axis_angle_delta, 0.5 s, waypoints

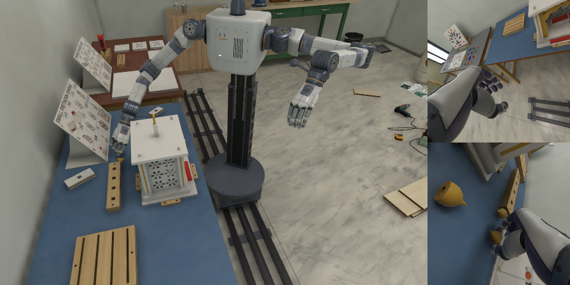R 611 -416 20, 28 -45 -85, 85 53 0, 14, tips 15 27 124, 16 68 124, 6 44 73, -10 40 65, -21 39 59. L 501 381 327, 0 0 -100, -94 34 0, 32, tips 15 -23 124, 21 -70 126, 4 -70 125, -13 -70 121, -27 -73 109. Base. Camera 1380 422 895, -72 -30 -63, -38 93 -1

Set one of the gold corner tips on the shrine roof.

right position: 0.0 0.0 0.0; rotation: -0.92 -0.39 -0.10 0.1; gripper: 0.0; thumb: 0.1 1.1 -0.3; index: 0.1 -1.1 -0.2; middle: 0.0 0.0 -0.2; ring: 0.0 0.0 -0.1; little: 0.0 0.0 -0.1
left position: 0.0 0.0 0.0; thumb: 0.0 0.0 0.0; middle: 0.0 0.0 0.0; ring: 0.0 0.0 0.0; little: 0.0 0.0 0.0
